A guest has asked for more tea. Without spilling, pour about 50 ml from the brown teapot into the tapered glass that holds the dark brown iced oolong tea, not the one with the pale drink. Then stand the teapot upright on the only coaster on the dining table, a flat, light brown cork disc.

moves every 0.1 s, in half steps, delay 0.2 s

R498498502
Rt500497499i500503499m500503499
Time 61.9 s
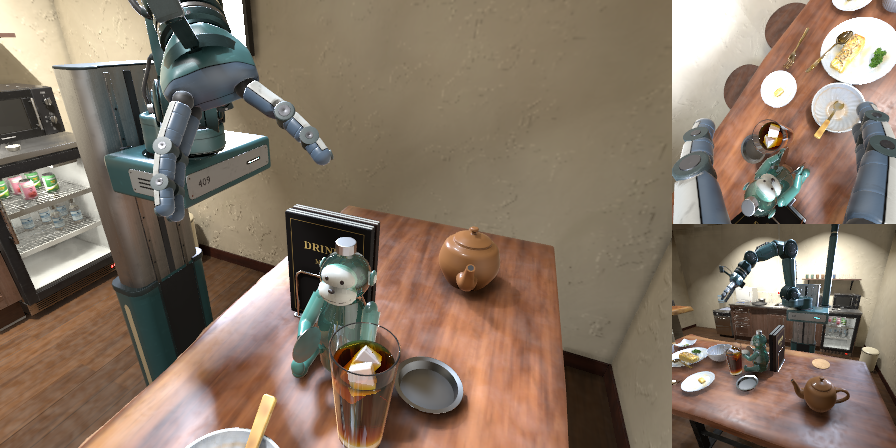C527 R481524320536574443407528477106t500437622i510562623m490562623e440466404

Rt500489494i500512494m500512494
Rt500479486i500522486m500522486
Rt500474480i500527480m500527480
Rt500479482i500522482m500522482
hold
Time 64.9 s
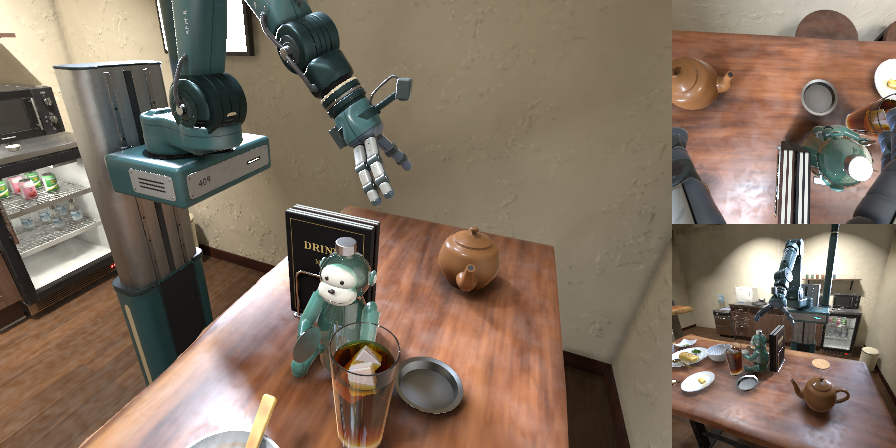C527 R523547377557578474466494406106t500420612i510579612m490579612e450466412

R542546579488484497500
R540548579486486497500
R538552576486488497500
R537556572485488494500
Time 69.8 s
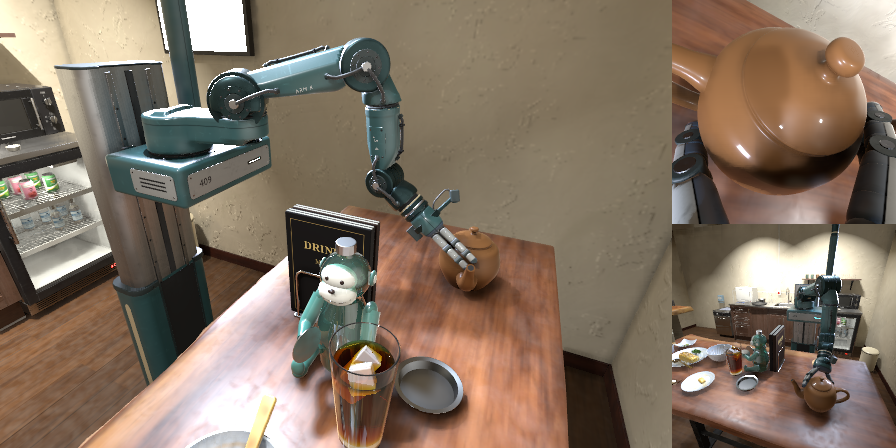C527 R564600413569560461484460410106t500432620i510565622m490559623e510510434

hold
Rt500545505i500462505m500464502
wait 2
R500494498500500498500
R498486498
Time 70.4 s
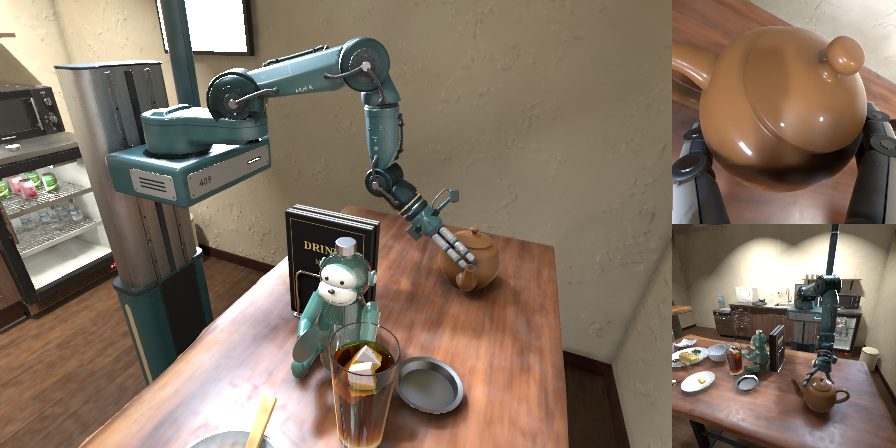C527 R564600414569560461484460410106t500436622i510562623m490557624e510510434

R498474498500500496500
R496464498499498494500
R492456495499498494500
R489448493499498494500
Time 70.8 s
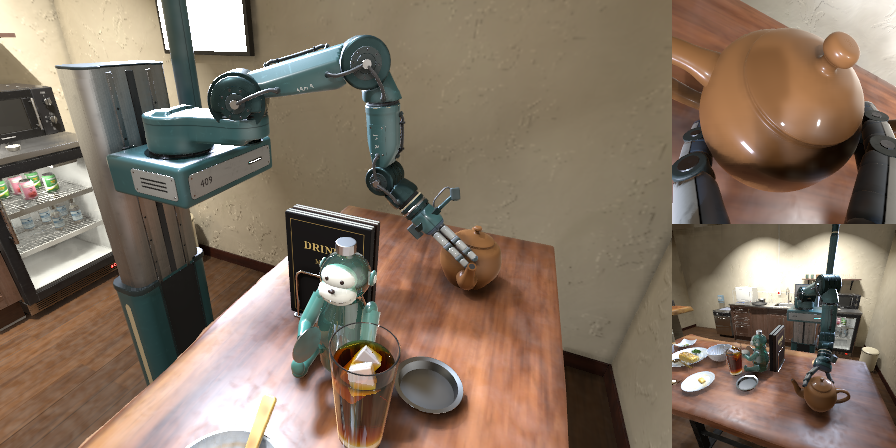C527 R565598413570560461484460410106t500436622i510561623m490557624e510508434

R491452489499498492500
R491462487499498494500
R493474487498498496500
R495480491
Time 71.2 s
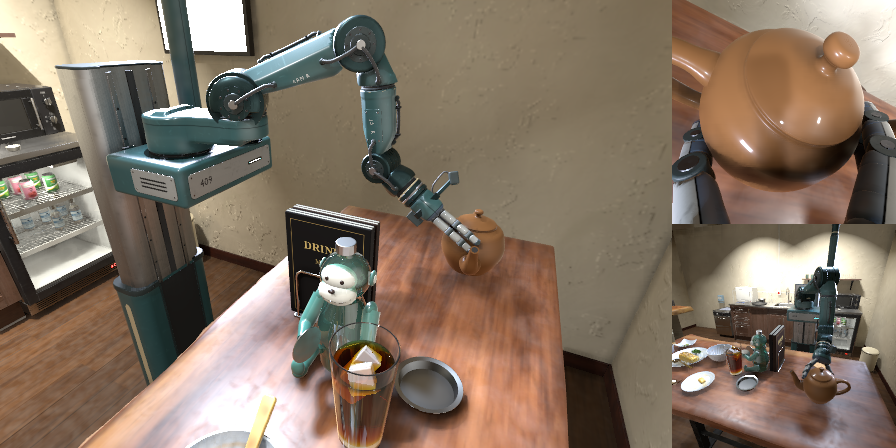C527 R564589412573556462484460410106t500436622i510562623m490557624e507501432

R494488495
hold
hold
R491482487500506498500
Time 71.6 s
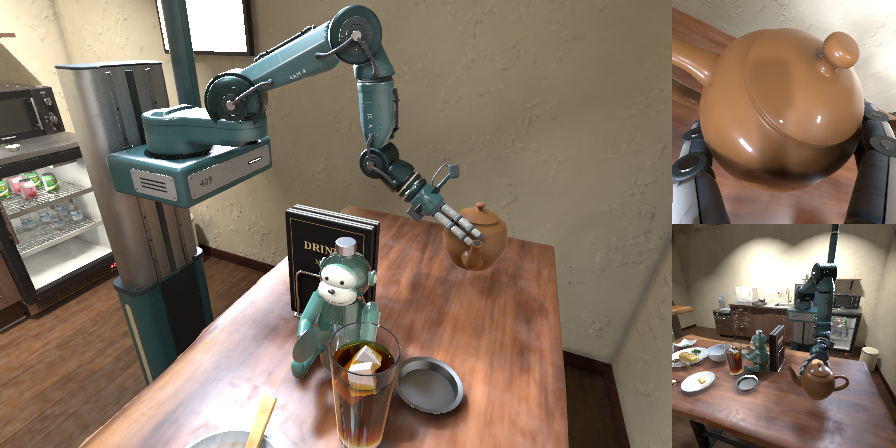C527 R563585410574555462484460410106t500436622i510562623m490557624e505498431

R485468470500512498500
R477458453500516500500
R472454439500522500500
R470454426500526498500
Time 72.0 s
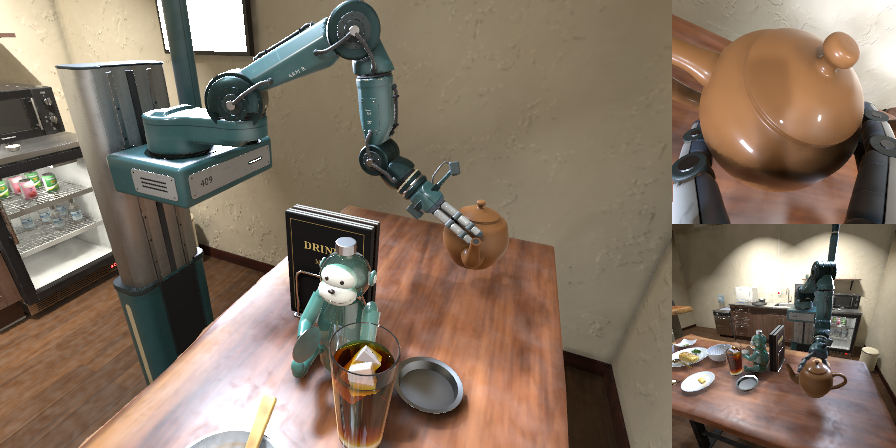C527 R562583407573555459480460411106t500436622i510561623m490557624e504496429

R468460424500526498500
R468466422500526500500
R466470420500528500500
R466472420498528500500
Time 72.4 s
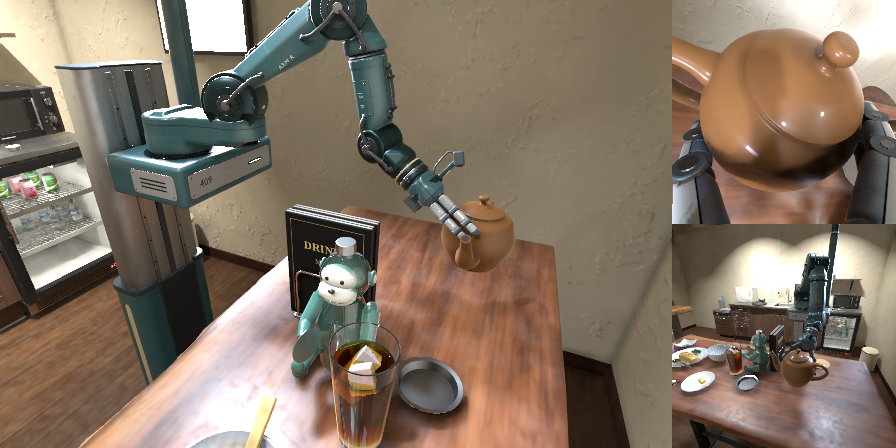C527 R556574392565555447464461415106t500436622i510561623m490557624e499488423

R468474422498528500500t500544505
R470478422500530500500
R470480424500530500500
R472480427500530498500
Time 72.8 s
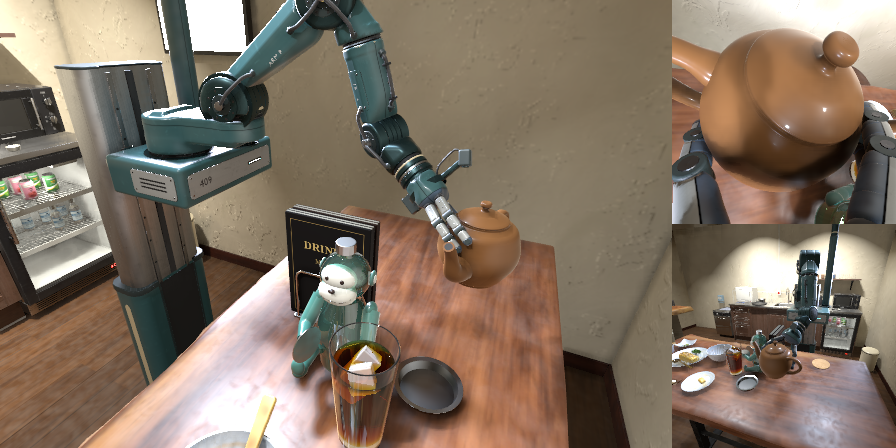C527 R550569374551556435447460425106t500436622i510561623m490557624e495485416

R471482431500530496500
R473482435503530494500
R476484439503530490500
R478484443503528488500
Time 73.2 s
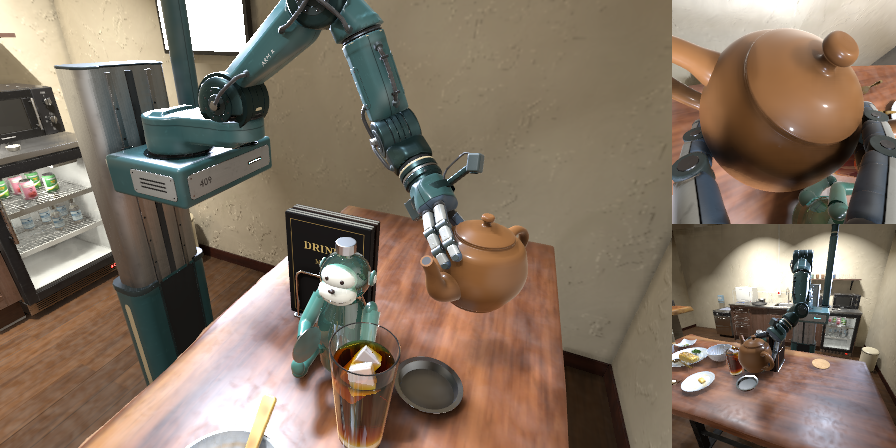C527 R544566357535556425431462438106t500436622i510561623m490557624e493485410

R479486450503528486500
R483486456503526486500
R484486462503522486500
R487488472503518486500
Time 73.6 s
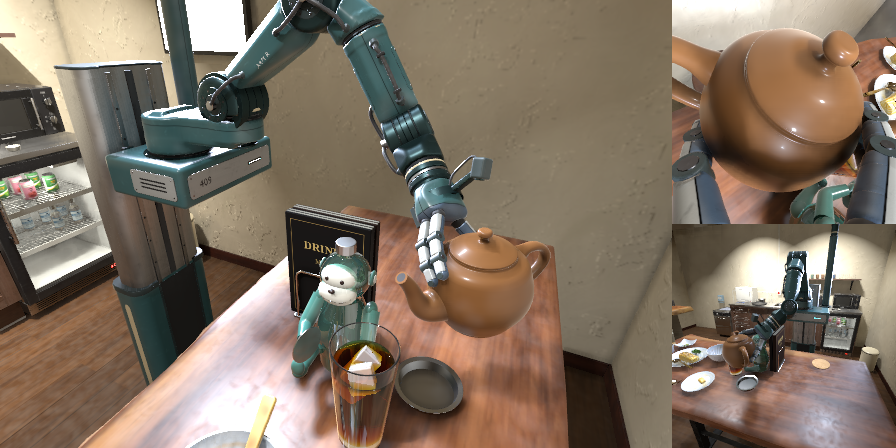C527 R539563344523557421416470454106t500436622i510561623m490557624e492487405

R490490483501512488500
R493492491499506494500
hold
hold
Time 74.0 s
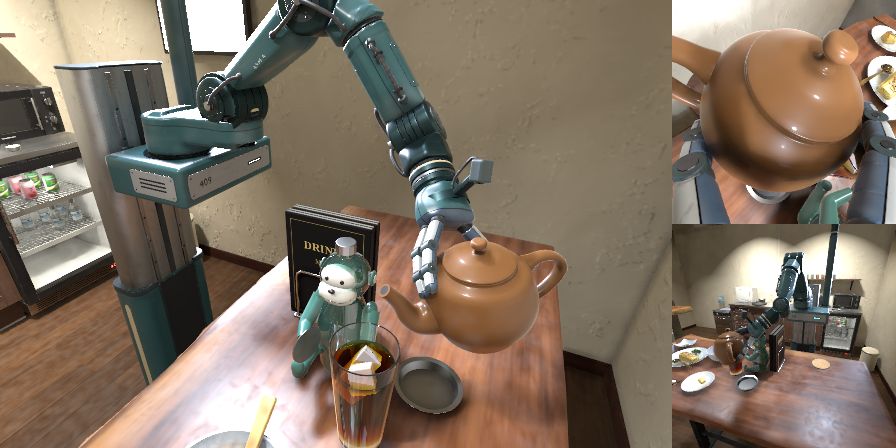C527 R537562337517558420408480466106t500436622i510561623m490557624e491488402

hold
hold
Ri500462505
hold
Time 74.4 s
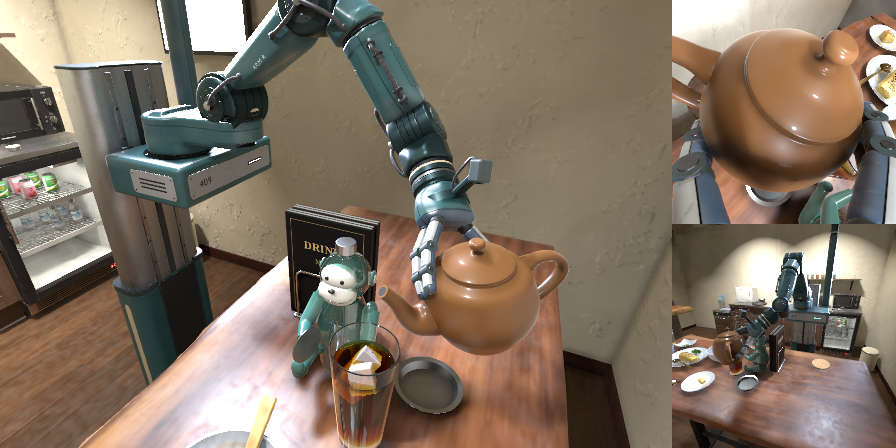C527 R537561337517557420408480467106t500436622i510561623m490557624e492488402

R494494501
hold
R496496502
hold
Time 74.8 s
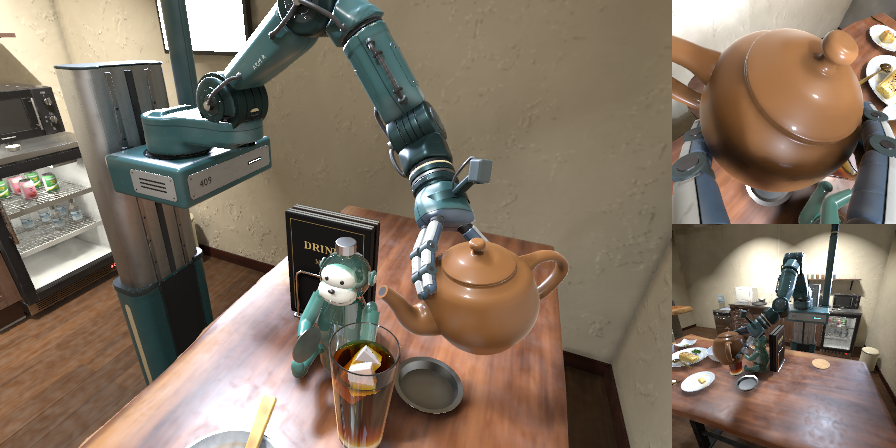C527 R537561337517557420408480467106t500436622i510561624m490557624e491488402

hold
R496496502501500492500
R496496502502500484500
R496496502500500478500
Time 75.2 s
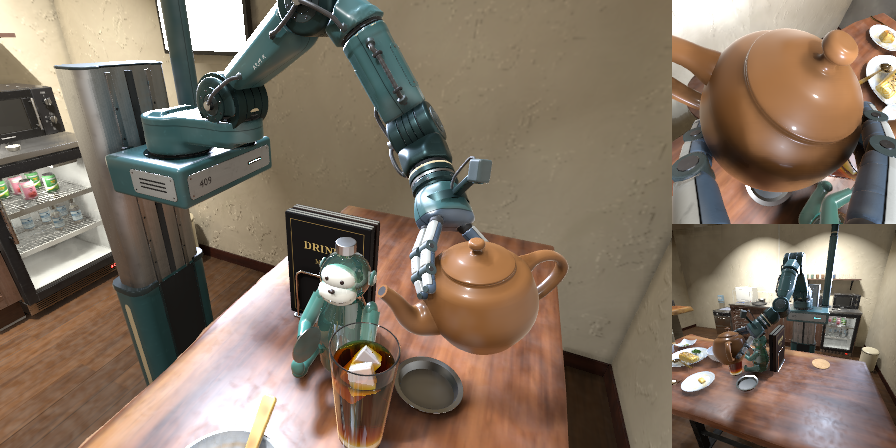C527 R537561337517557420408480467106t500436622i510561624m490557624e491488402

R496496502501498476500
R496496500502498478500
R496496500504500480500
R494496499502500482500
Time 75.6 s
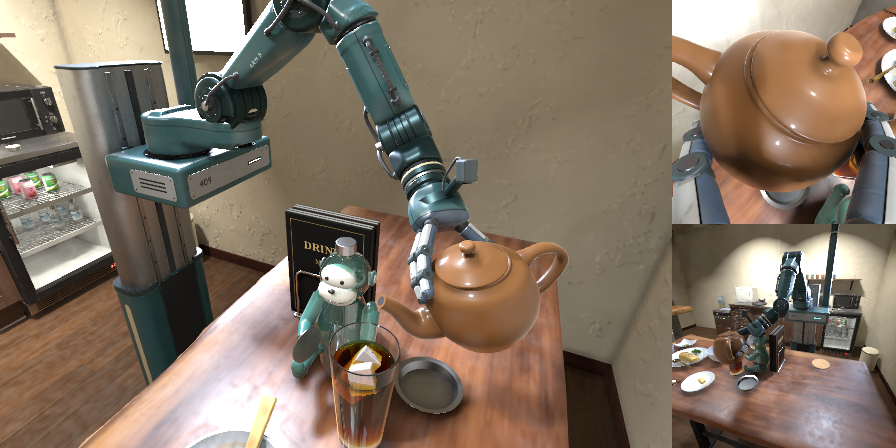C527 R537562337526555421406494466106t500436622i510561624m490557624e490486401

R494496501502500484500
R494496501501500488500
R496494502501500492500
R496496502
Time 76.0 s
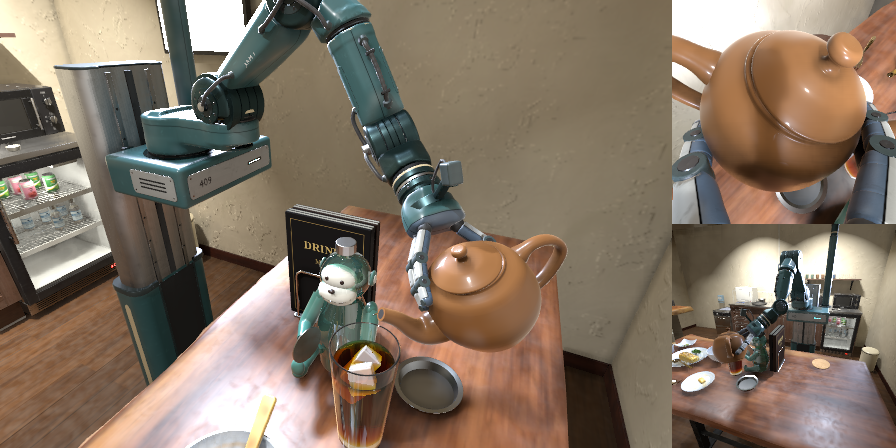C527 R537562337533553422406508466106t500436622i510561624m490557624e488485399

hold
Rt500543505
R496494500
hold
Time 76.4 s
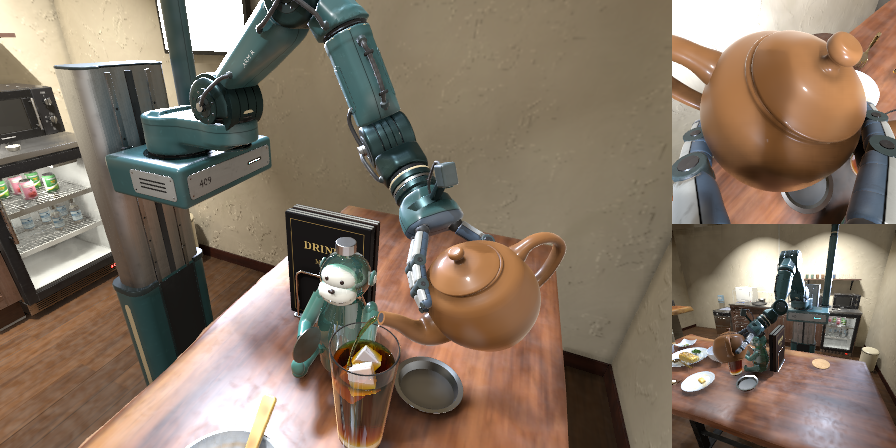C527 R537562337535553422407512466106t500436622i510561624m490557624e487485399

hold
hold
hold
hold
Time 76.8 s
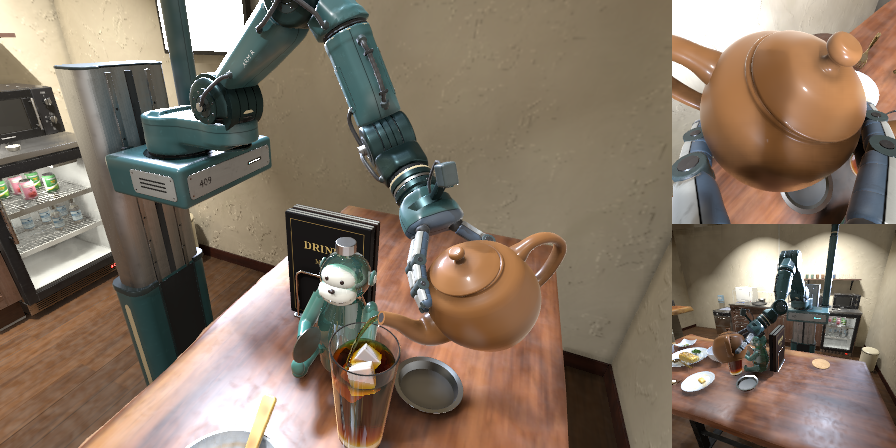C527 R537562337535553422407512466106t500436622i510561624m490557624e487485399

hold
hold
hold
hold
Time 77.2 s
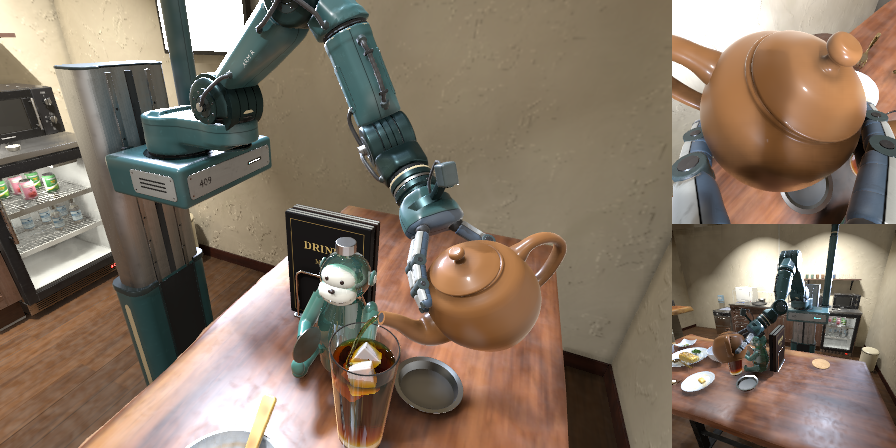C527 R537562337535553422407512466106t500436622i510561624m490557624e487485399

hold
hold
Rt500542505i500461504
hold
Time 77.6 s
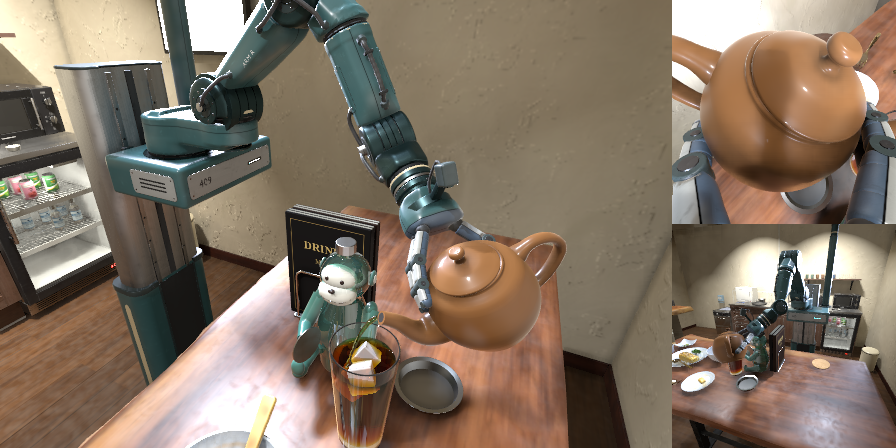C527 R537562337535553422407512466106t500436622i510561624m490557624e487485399

hold
hold
hold
hold
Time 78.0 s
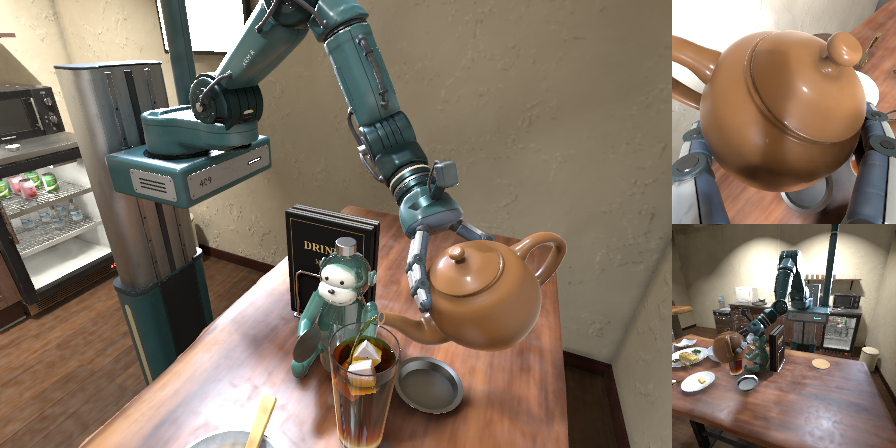C527 R537562337535553422407512466106t500436622i510561624m490557624e487485399

hold
hold
hold
R498496502497500510500
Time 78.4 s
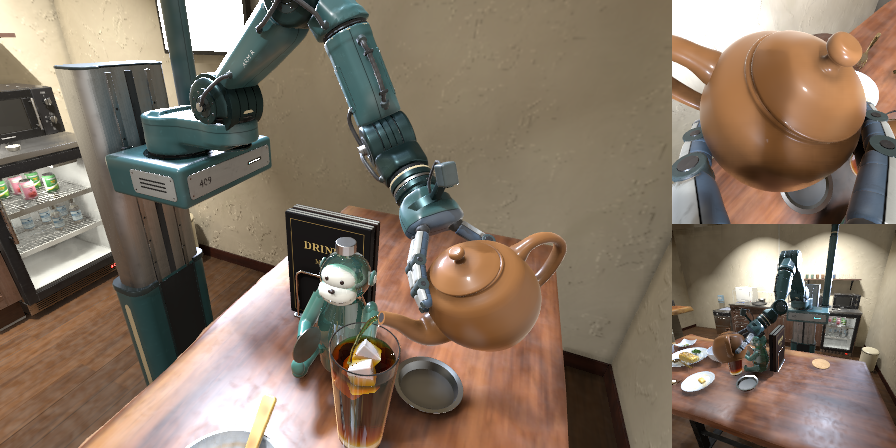C527 R537562337535553422407512466106t500436622i510561624m490557624e487485399

R498496502496500522500
R500494502493500527500
R500494504493500529500
R503494508495500528500
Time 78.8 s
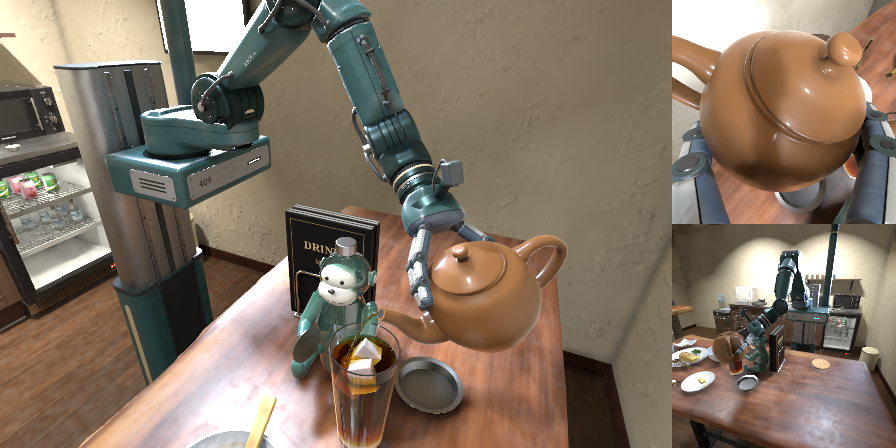C527 R537562337530554422406503466106t500436622i510561624m490557624e488486400

R510490517495500524500
R520486534496500520500
R529482549494498515500
R533482566494496515500
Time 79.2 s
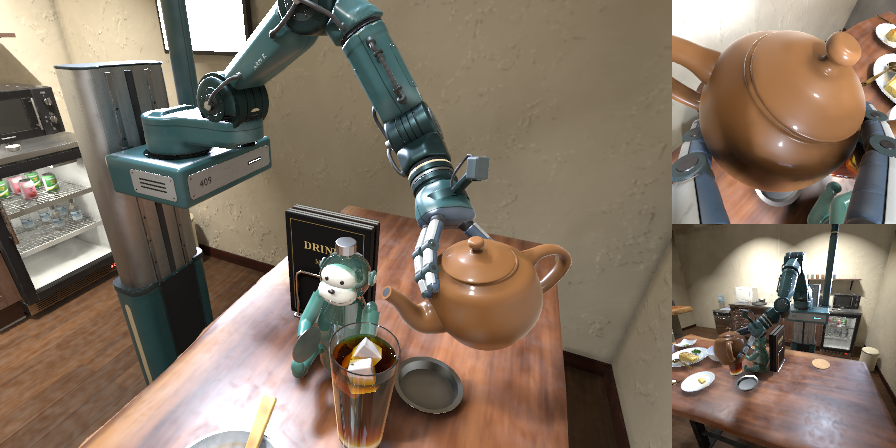C527 R539561339519556419408483466106t500435622i510561624m490556624e492488404

R532482580496496516500
R524486593497494514500
R516488598497494514500
R505492601497494512500
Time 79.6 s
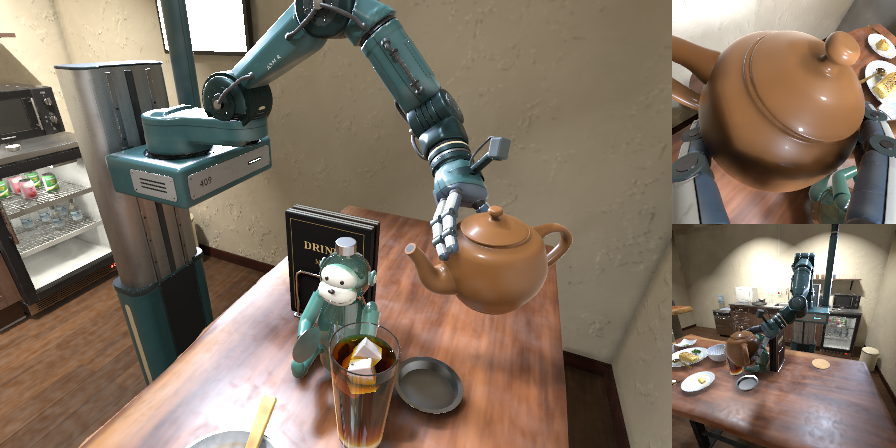C527 R546558352513556418411470465106t500435622i510560624m490556624e497488414

R497496602497494508500
R487500601497494506500
R479504600498494504500
R471508598498494502500
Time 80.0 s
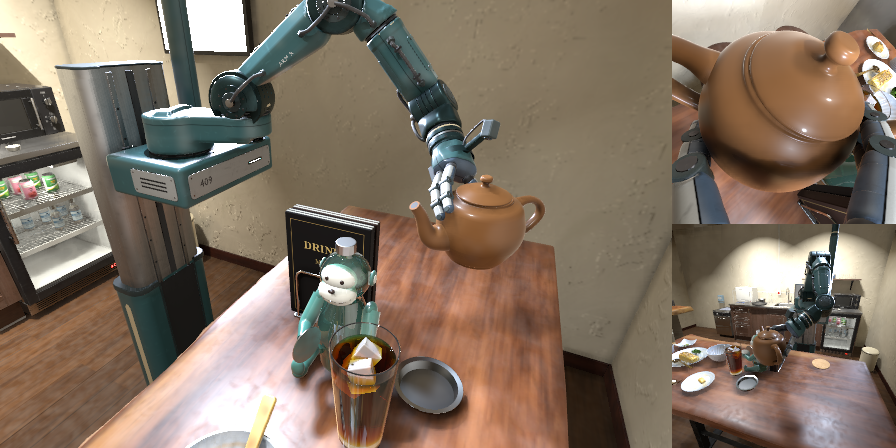C527 R549557375513555418416462461106t500435621i510560624m490556624e498487428

R468512597500494500500
R462514594500494500500
R458518592500492500500
R452520589500492500500
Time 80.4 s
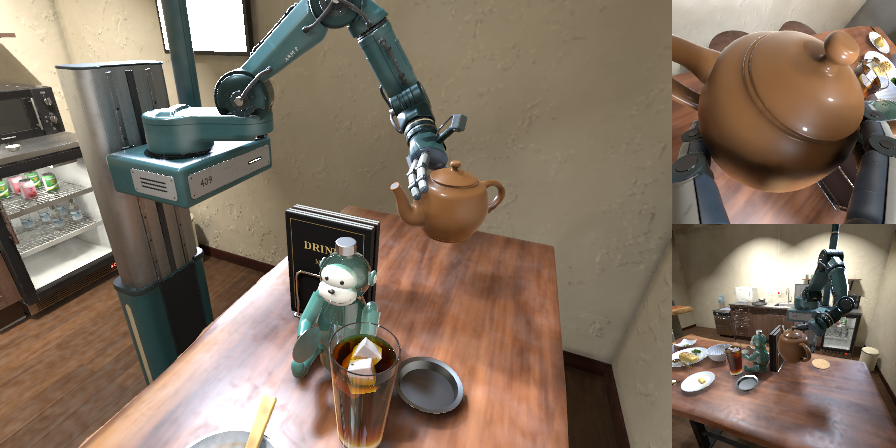C527 R544560397516555418419460457106t500435621i510560624m490556624e497484442

R448522587500494500500
R445528585500494500500
R441532580500492500500
R438534576500492500500
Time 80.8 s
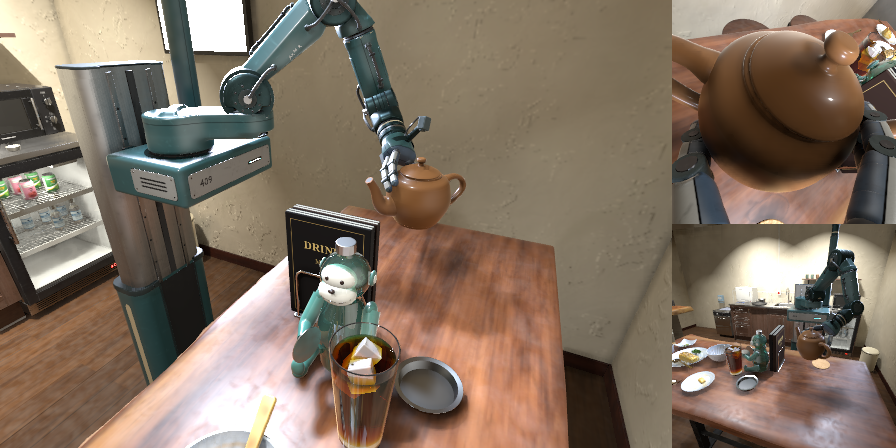C527 R534565418521555419422460453106t500435621i510560624m490556624e494483456

R434538571500492500500
R431544563500490500500
R428548555500490500500
R431550543500492500500
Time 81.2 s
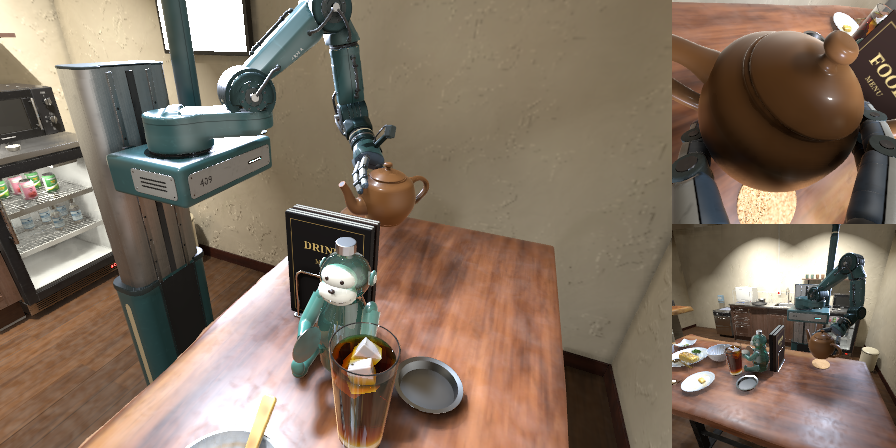C527 R522573435526555421425460448106t500435621i510560624m490556624e491487471

R437548529500492500500
R450538515500494502500
R465524506500496502500
R482512502
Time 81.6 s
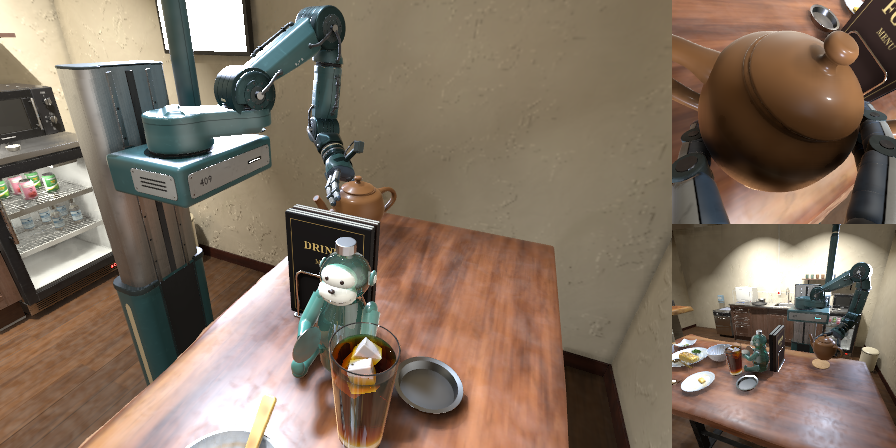C527 R507585445532555423429460442106t500435621i510560624m490556624e488496488

R492502499
hold
hold
hold
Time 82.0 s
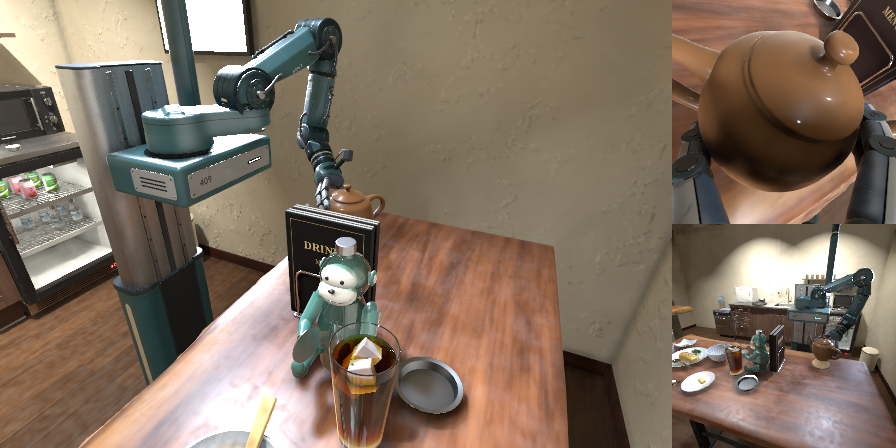C527 R503589446533555423430460441106t500435621i510560624m490556624e487500493

R511482491500502498500
R526468481498504498500
R542458466498506500500
R555450456498508500500
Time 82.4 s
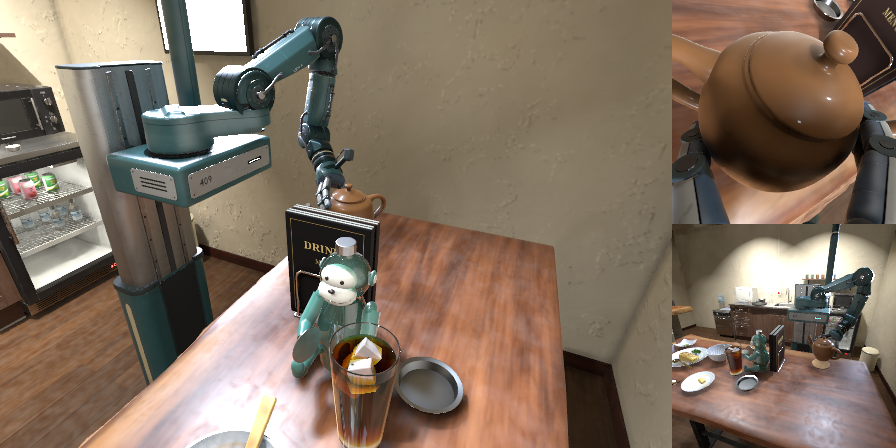C527 R504588446533555423430460441106t500435621i510560624m490556624e488499491

R560446446498510498500
R561446438498510498500
R560448432498508498500
R558452430498508498500
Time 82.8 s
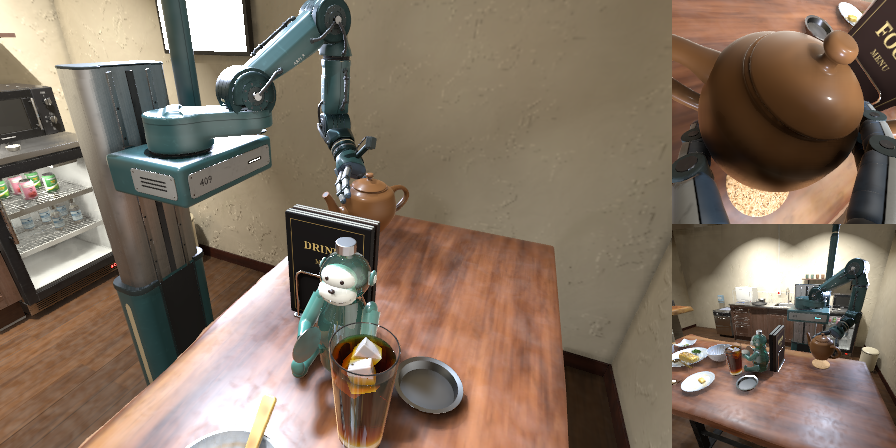C527 R516578436528555421426459446106t500435621i510560624m490556624e492490476

R554456425498508498500
R553460421498508498500
R549462419498506498500
R547466417498506498500
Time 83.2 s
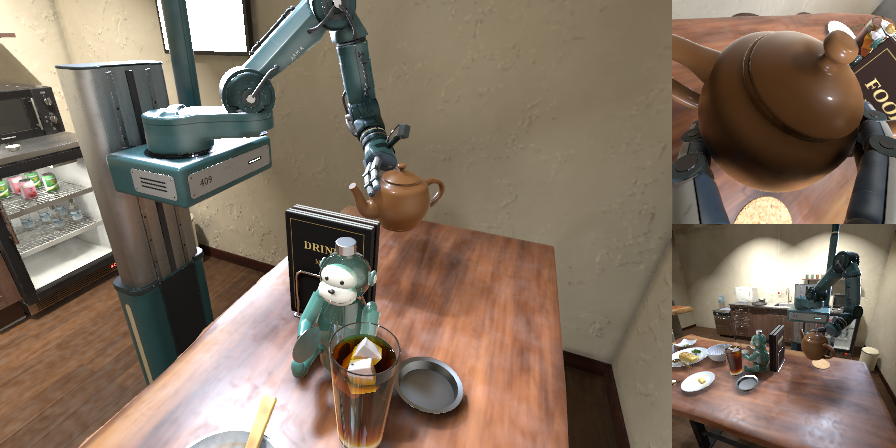C527 R530568421522554419423459451106t500435621i510560624m490556624e494485459

R542470412498506496500
R538472410496506496500
R532474407498506498500
R528478404498506498500
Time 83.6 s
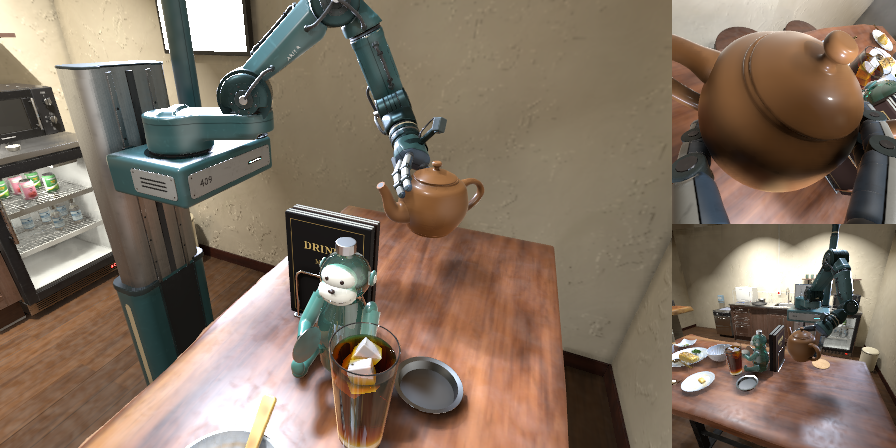C527 R541562402518554418420460456106t500435621i510560624m490556624e496484445

R521482402498506496500
R515486401498506496500
R505492400501506494500
R497496399501506490500
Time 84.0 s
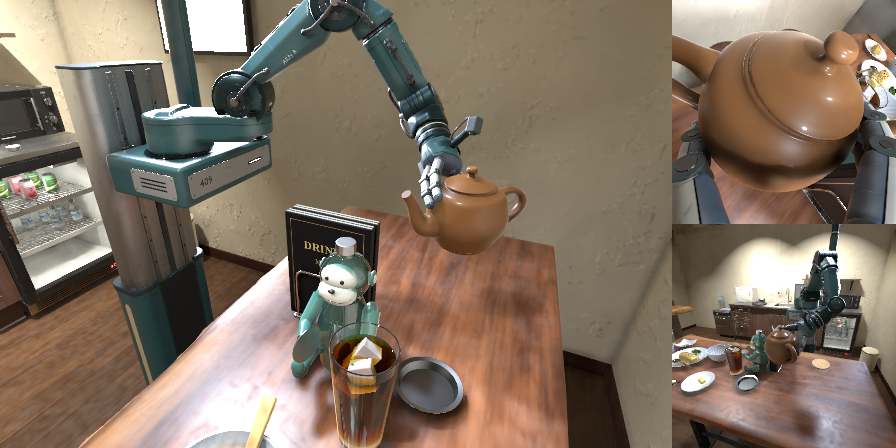C527 R548558380514553416417460461106t500435621i510560624m490556624e498486432

R484500402499504486500
R476504409501504486500
R467508418502504484500
R461510429502502484500
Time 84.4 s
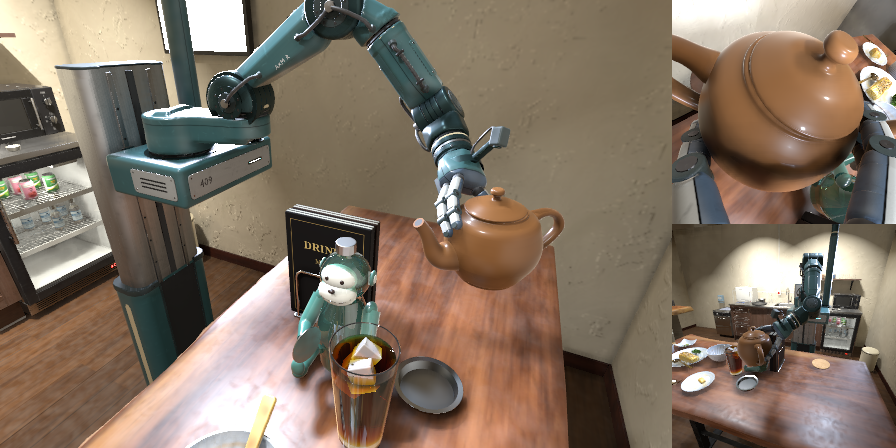C527 R548557357513552416413466465106t500435621i510560624m490556624e498489418

R462510444501500486500
R466508458501500488500
R473504473501502492500
R480502484501502494500
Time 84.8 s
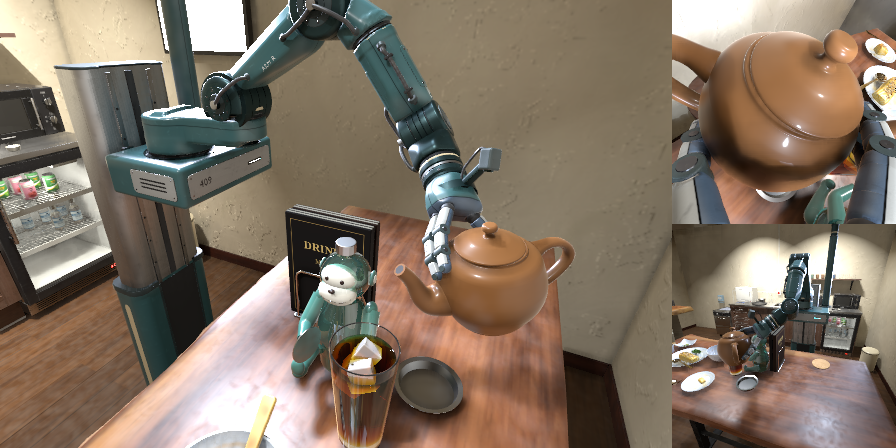C527 R541560341517552417409476466106t500435621i510560624m490556624e494489407

R488500495
hold
hold
R496496502499500492500
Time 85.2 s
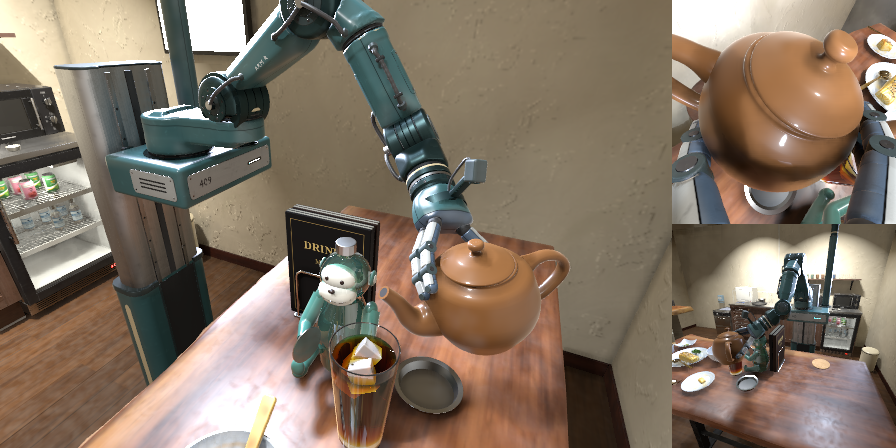C527 R537561337519553417408480467106t500435621i510560624m490556624e492489403

R494496501500498484500
R494496501502498478500
R494496501503500476500
R494496501503500476500
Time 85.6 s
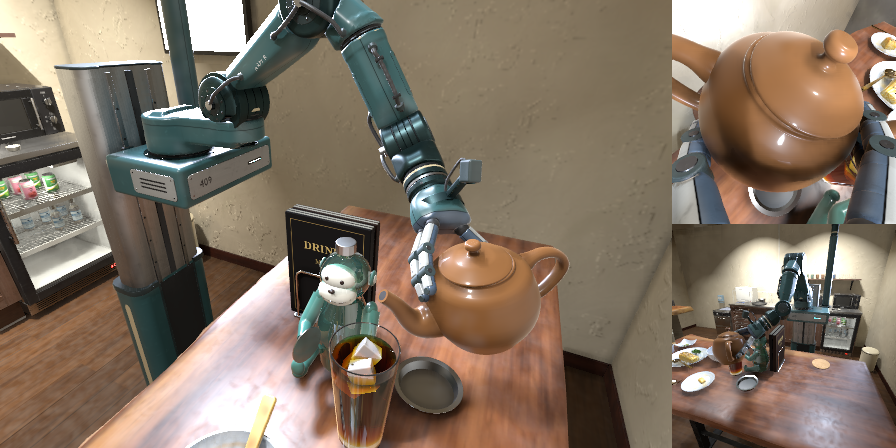C527 R537562337522551417407486466106t500435621i510560624m490556624e492488402

R494496499504500478500
R496496500504500482500
R496496500501500486500
R494496501501500488500
